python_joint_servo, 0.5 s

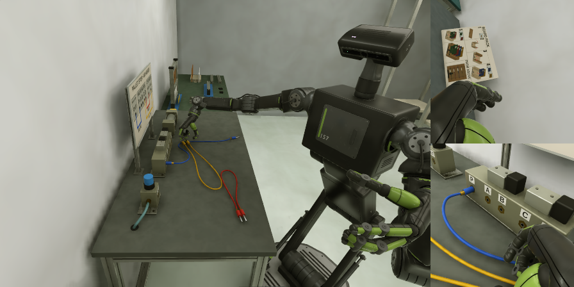R joints 5 66 14 43 106 -79 -42, 358 -633 890, -1 50 -87, 100 -3 -3, 19, tips 17 23 107, 17 71 108, 6 43 74, -10 40 66, -22 39 59. L joints 29 24 21 131 46 -77 103, 499 276 1261, 64 -76 13, -76 -60 25, 96, tips 15 12 123, 21 -106 124, 4 -106 125, -13 -107 122, -28 -104 102. Torso joints 454. Base. Camera 874 415 1540, -47 -73 -49, -85 52 4
right.servo_j([0.082, 1.160, 0.240, 0.751, 1.845, -1.384, -0.728])
right.gripper.move(0.019)
right.move_thumb(0.017, 0.023, 0.107)
right.move_index(0.017, 0.071, 0.108)
right.move_middle(0.006, 0.043, 0.074)
right.move_ring(-0.010, 0.040, 0.066)
right.move_little(-0.022, 0.039, 0.059)
left.servo_j([0.512, 0.418, 0.366, 2.282, 0.800, -1.348, 1.796])
left.gripper.move(0.096)
left.move_thumb(0.015, 0.012, 0.123)
left.move_index(0.021, -0.106, 0.124)
left.move_middle(0.004, -0.106, 0.125)
left.move_ring(-0.013, -0.107, 0.122)
left.move_little(-0.028, -0.104, 0.102)
torso.move(0.454)
base.move(0.000, 0.000, 0.000)

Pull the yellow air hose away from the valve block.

right.servo_j([-0.051, 1.152, 0.313, 0.876, 1.839, -1.309, -0.697])
right.move_thumb(0.017, 0.022, 0.107)
right.move_middle(0.006, 0.044, 0.073)
right.move_little(-0.021, 0.039, 0.059)
left.servo_j([0.512, 0.418, 0.366, 2.283, 0.801, -1.348, 1.796])
